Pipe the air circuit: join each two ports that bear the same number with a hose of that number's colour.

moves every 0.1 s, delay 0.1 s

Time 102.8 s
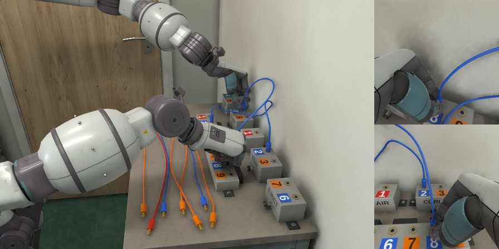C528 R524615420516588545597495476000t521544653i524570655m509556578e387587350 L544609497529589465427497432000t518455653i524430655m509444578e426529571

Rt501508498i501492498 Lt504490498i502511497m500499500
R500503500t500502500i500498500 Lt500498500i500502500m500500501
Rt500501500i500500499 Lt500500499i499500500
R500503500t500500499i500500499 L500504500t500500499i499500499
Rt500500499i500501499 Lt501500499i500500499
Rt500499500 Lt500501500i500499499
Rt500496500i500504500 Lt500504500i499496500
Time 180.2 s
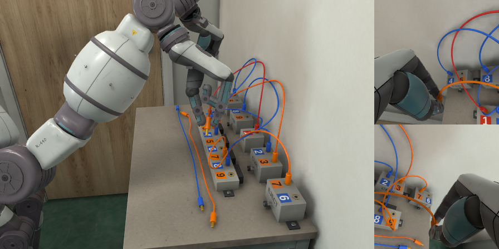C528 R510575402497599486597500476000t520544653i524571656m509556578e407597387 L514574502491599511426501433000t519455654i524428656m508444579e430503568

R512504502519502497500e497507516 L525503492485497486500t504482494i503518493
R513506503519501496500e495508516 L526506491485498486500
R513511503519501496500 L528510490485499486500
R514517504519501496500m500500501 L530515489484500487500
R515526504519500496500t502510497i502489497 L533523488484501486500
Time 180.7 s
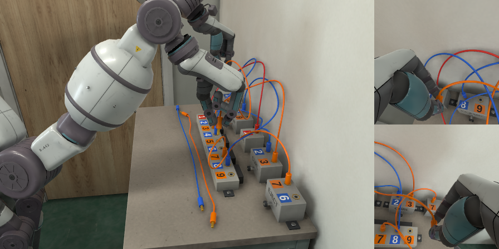C528 R517579405503598520596503474000t520544653i524571656m509556578e405601396 L529577496513598485428499430000t519454654i525429656m508444579e428512572

R516533505519500496500t501509497i501491497 L535530486485501486500
R515544506517500497500t502510497i502490497 L531540484487501488500e499535492
R512551506513500497500t501512497i502488496 L527545483489500490500e500535487
R508549504508500497500t501514496i502487495 L519543485493500493500e501530485
R504544503t502515495i502485494 L510539487497500496500e501526484
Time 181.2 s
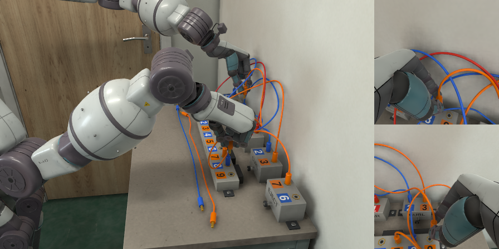C528 R524600409507589544597505475000t520544653i524571655m509556579e397609404 L545595488529589465427496431000t519454654i525429656m508444579e428528568

R502530503t502517494i503484494 L504526492e501516488
R500521502t502513496i502488496m500500499e490503494 L501518495e500510492
R499511501t501508498i501492498e494502491 L500511498t503486496i501514495
Re497500493 Lt503490497i501510497
Rt501507498
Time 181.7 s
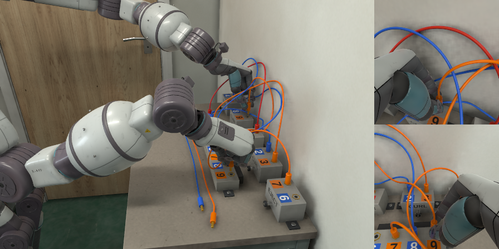C528 R525609410508589545597504475000t520544653i524571656m509556578e393611403 L546603485530588465427498431000t519455654i524428656m508444579e428533564

hold
hold
hold
R500503500501500498500 L499502500
R501507500502500497500 L498505500
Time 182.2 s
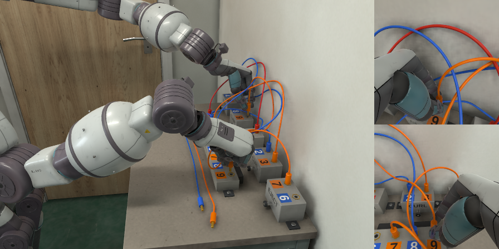C528 R525609410509589545597503475000t520543653i524571656m509556578e392611403 L546604485531588465427498431000t519455654i525428656m508444579e428533564

R500509500501500497500 L498508500
R500507500 L500507500
R500506500 L501506500
R500507500 L500506500
R500506501 L499506500
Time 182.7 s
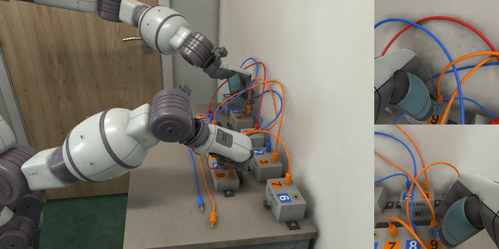C528 R525613410511588546597500475000t520544653i524571656m509556578e390612404 L546606485531588465427498432000t519455654i525428656m508444579e428535564

R500505501t501509497m500500501 L499506500500500500500t503488497i502513496
R500505501t502511497i502490497 L500506500t503486496i502514495
R501506500t502512496i502488496 L500507500t503485496i502516495
R501508500t501513496i502487495 L500509500t503483495i502517494
R501508501t501515496i502485495 L500510500t503482494i502518494
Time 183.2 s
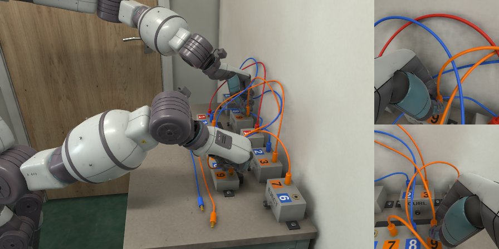C528 R525614409512588546597500475000t521544653i524571655m509556579e389613404 L545607485531588465427499432000t519455654i525429656m508444579e428536563

Rt502516495i503484494
R501504501 Lt504482494
hold
R501504501t501516495
hold
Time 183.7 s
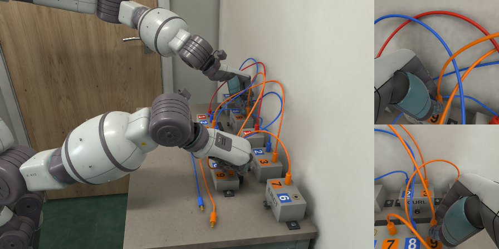C528 R525614409512588546597500475000t521544653i525571655m509556579e389613404 L545608485531588465427499432000t519454653i524428656m508444579e428536563

hold
hold
hold
hold
hold
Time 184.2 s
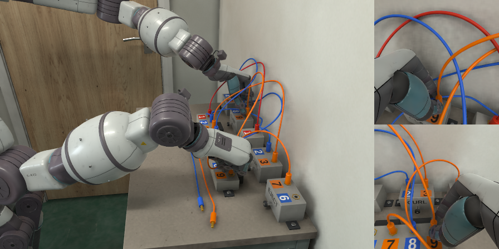C528 R525614409512588546597500475000t521544653i525571655m509556579e389613404 L545608485531588465427499432000t519454653i524428656m508444579e428536563

hold
R502505501500500502500t502519493i502482493 L501507500t504479493i504521492
R502506501500500503500t503526490i504475490 L501508500500500502500t505472489i505528488
R503508502500500504500t503527489i504474489 L501510499t505471489i505529488
R502511502 L501512499500499502500i504529487
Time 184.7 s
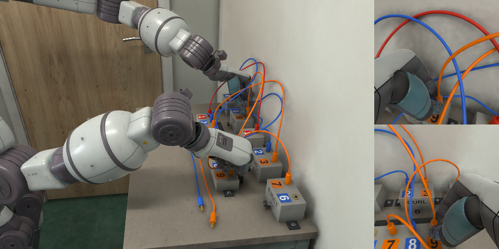C528 R525614410510588546597503475000t521545653i524570655m509556579e390612404 L546608485530589466427499432000t518454653i526429656m508444579e428536562

R502513502500500503500 L501514499
R501515502 L501516500
R502516502 L501517500
R501517502t503526490i504472488 L502518500e500504498
hold
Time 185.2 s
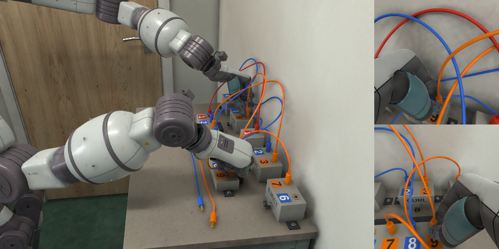C528 R525616409509588546597504475000t521545652i526571655m509556579e390612404 L545609485530589466427499432000t517453653i526430655m508444579e428536561

hold
hold
hold
hold
hold
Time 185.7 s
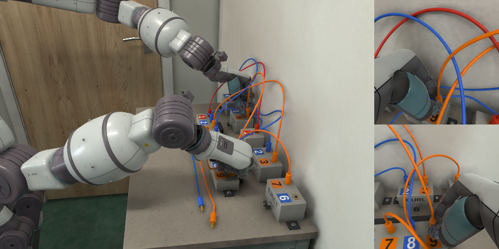C528 R525616409509588546597504474000t523545653i529571655m509556579e390612404 L546609485530589466427499432000t517453653i526430655m508444579e428536561

hold
hold
hold
hold
hold
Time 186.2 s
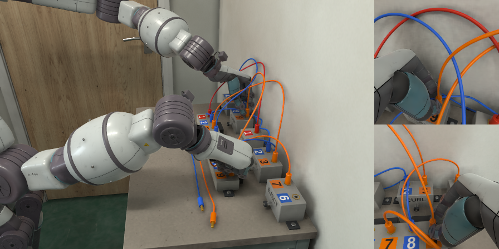C528 R525616409509588546597504474000t523545653i529571655m509556579e390612404 L546609485530589466427499432000t517453653i526430655m508444579e428536561

hold
L502518501498499503500
L502519501497499504500
L503521501497500505500
L503522501497500505500
hold
L501518500498499502500
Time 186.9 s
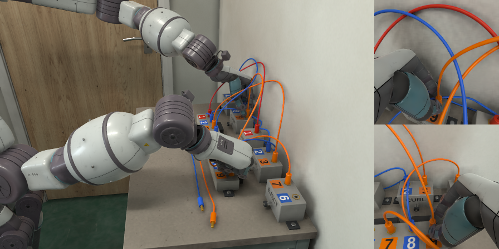C528 R525616409509588546597504474000t523545653i529570655m509556579e390612404 L546610485526589463427493432000t517454653i526430655m508444579e428536561

L501518500
hold
hold
R502508504 L501513500
R502504503 L501507500
R502500503 L501501500
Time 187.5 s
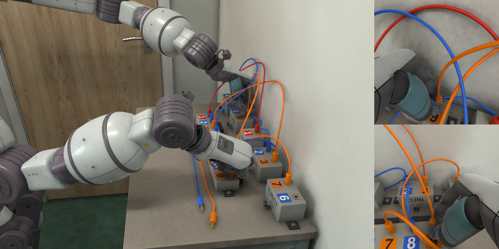C528 R525616409508588546597504474000t523545653i529570655m509556579e391612403 L546610485525589463427493432000t517454653i526430655m508444579e429536561

R501496502 L500497500
R501499502500499500500 L500499500
R500502501 L499502501
R499503501 L499503501
hold
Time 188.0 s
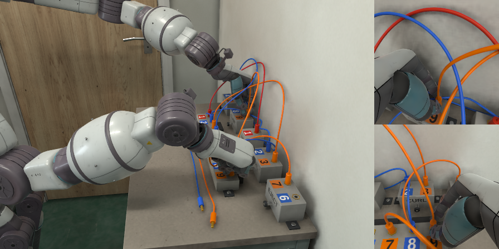C528 R525616409507589546597505475000t520545653i529570655m509556579e391612403 L546609485525590463427492432000t515453653i525430655m508444579e428536562

R500503501t506526490i501473488m500500499
hold
hold
Rt507524491i505475489
Rt506522492i504477490
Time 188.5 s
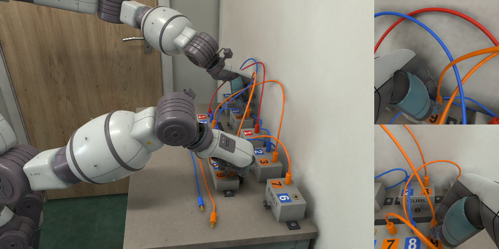C528 R525616410508588546597505475000t519545653i524570655m509556578e391612403 L546609485525589463427492432000t515453653i525430655m508444579e428536561

Rt506516495i503484494m500501499 L499505501
Rt505512497i502487496 L499507501
L499509501
Rm500499501 L499512501e500503499
Rt505515496i503485495 L499513501
Rt505517494i503482493 L500515501
Rt505520493i504479491
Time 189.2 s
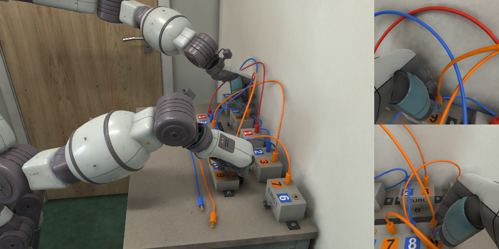C528 R525616410508588546597504475000t520545653i525571656m509556578e391612403 L546609485525589463427492432000t516453653i526430655m508444579e428536561

Rt505522492i504476490
Rt505524491i504474489
Rt505526490i503472488
L500514500
Rt504525490 L500513500
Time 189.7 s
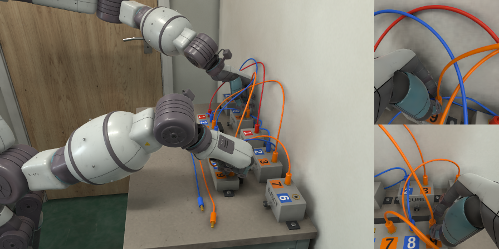C528 R525616409508588546597504475000t521546653i529571656m509556578e391612403 L546610485525589463427492432000t516454653i526430655m508444579e428536561

L500509500
L500505500
L500502500
L500500500
L500501500
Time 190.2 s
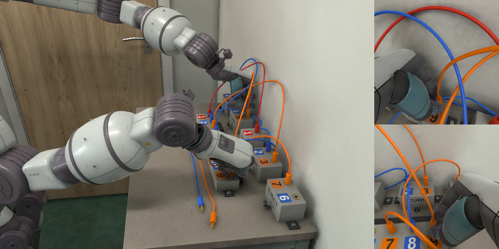C528 R525616409508588546597505475000t520546653i527570655m509556578e391612403 L546609485525590463427492432000t515453653i526430655m508444579e429536561

L500502501
hold
hold
R500500500
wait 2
Rt507526490
Rt505520493i501479491 Li504527488
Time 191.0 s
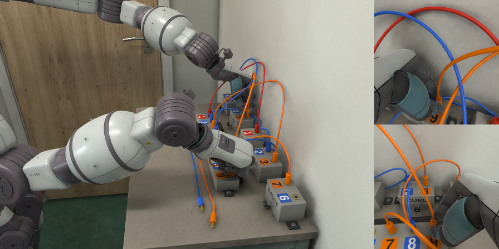C528 R525616409507588546597505475000t520546653i527570655m509556578e391612403 L546609485525589463427492432000t515454653i526430655m508444579e428536561

R500502501t502507498i500493498 Lt508480493i502519492m501501503
R500503501t500499500i501500500 Lt507496498i500504497m501504506
Ri503501500 L499502501t506507500i499493499m500500509
R500503501t501500500i501501500 Lt507509501i499492500m500500507
Rt501500500 Lt506508500i499492500m500499507
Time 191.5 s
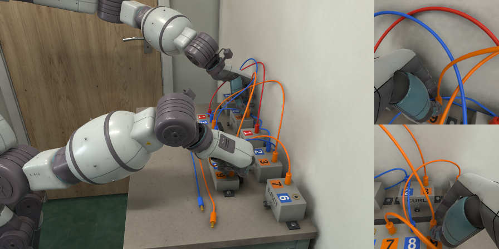C528 R525616409508588546597505475000t519544653i527572656m509556578e391612403 L546609485525589463427492432000t518457653i524427654m509446585e428536562

Rt501497500i500502500 Lt503505500m500499506
Rt501493500i499507499m500499504 Lt500501500i500499500m500499507
Rt502492500i498507499m500500507 Lt499499500m500499507
Rt501495500i497505499m500501508 Lm499498507
Rt501498500i498501500m500500508
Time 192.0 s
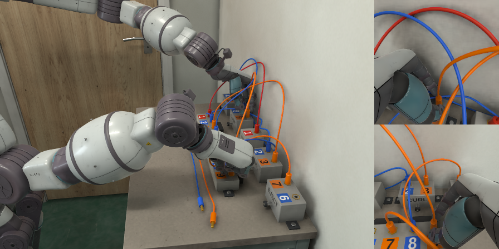C528 R525616410507588546597505475010t521537653i525579655m509555583e391612403 L546609485525589463427492432009t522463653i523421655m509447594e428536562

Rt501501500i499499500m500499506
R500500499m500500503 L500502501
R500496498m500500502 L499498503
R500489495m500500502 L497491505
R499478491499500500500 L494479509500500501500m501499500
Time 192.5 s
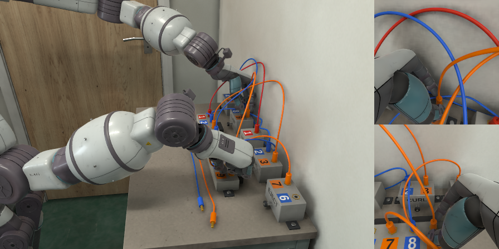C528 R525615409507588546597505475009t522537653i524579655m509555591e391612403 L546608486525589463427492432009t522462653i523421655m508445597e428535563

R497468486m500499502 L490468512e497481521
R496458482496500501500 L485458515503500503500m500500498e497472523
R495454480492500502500m500500501 L479455517506501505500m500501496e498468522
R494455480488499503500 L475455518509501508500e498466519
R493459481485499503500 L471459519511501510500e498465515
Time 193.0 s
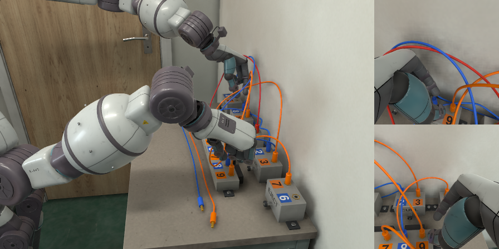C528 R523597401507592539597504475009t522537653i524579655m509554593e398606394 L538590493522592467428492431009t522462653i523421655m508445595e427523574

R493467484483499503500 L472463518514501511500e500464507
R492473487482499503500 L474461520516502512500
R491483490481498503500 L475467520517501513500
R491491493480498503500 L472488514516501514500
R495499494481498504500 L477502508516501514500
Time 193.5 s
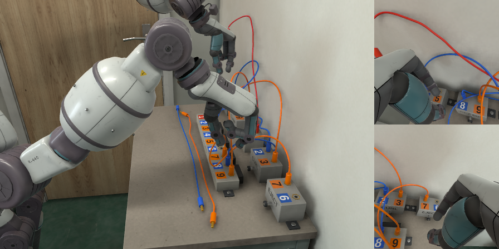C528 R519583393501600510597501476009t522537653i524579655m509554593e403598383 L523577502505599489428496430009t522462653i523421655m509445593e427509575

R499501493481499503500 L483503505516501513500
R498504494481499503500 L483506504516501513500e509488479
R495505496481499503500 L482508505516501512500
R494505497481499502500 L482509505515501512500
R495508498481498502500 L483512505515501512500
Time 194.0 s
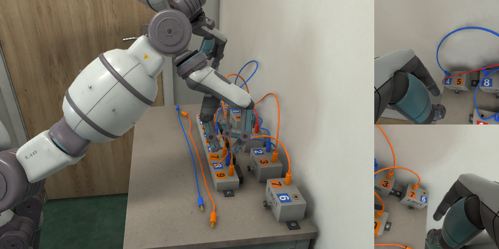C528 R517584388496597476597499478009t522537653i524579655m509554593e404594375 L513579506485598516428500431009t522462653i523421655m509445593e431505566

R496514497481498502500 L484517504515501512500
R497517497481499502500 L485519504516501512500
R497520497481499502500 L485522503516501511500e508507473
R496522497481499502500 L485525503515501511500e507510472
R496528497481499502500 L484531504515501511500e506516471
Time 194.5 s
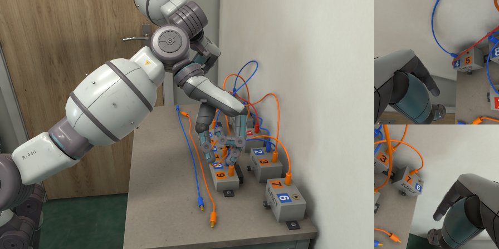C528 R515591385493583445598495481009t522537653i524579655m509554593e401593370 L504588510467585541427504432009t522462653i523421655m509445593e435509553

R496533496481499502500 L485537505515501511500e505523470
R496542496482498502500 L486546504515501510500e504530469
R497547497483498501500 L488551504514501510500
R498544498486499501500 L491547502511501508500e498543474
R498538499490499500500 L494540502508500506500e494545482
